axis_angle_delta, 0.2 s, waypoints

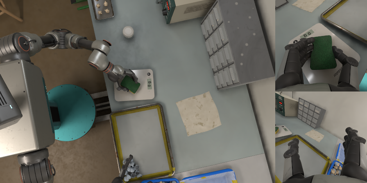R 472 -377 999, 90 44 -7, 42 -80 44, 126, tips 0 -75 145, 23 74 147, 0 74 147, -23 74 147. L 519 37 802, 58 -57 -58, -77 -62 -14, 49, tips 0 37 145, 23 -26 147, 0 -30 147, -23 -29 147. Camera 518 -127 2104, 2 9 -100, 98 -22 0

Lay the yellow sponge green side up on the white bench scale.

right position: 0.0 0.0 0.0
left position: -0.1 0.0 -0.2; rotation: -0.48 -0.61 0.63 0.3; gripper: 3.4; thumb: 0.0 -0.3 0.0; index: 0.0 0.0 0.0; middle: 0.0 0.3 0.0; ring: 0.0 0.2 0.0
